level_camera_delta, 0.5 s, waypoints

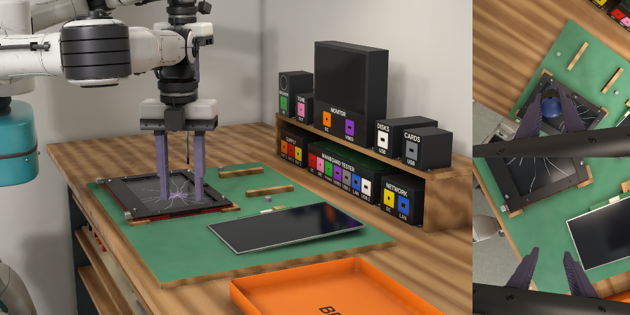R -103 388 1236, 0 100 0, 99 0 -14, 50. L -120 283 1633, 0 100 0, 90 0 -43, 31. Base. Camera 489, 0 25 97, 100 2 0

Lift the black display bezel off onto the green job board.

R439496600500474501500 L432492560500575500469 B500500500
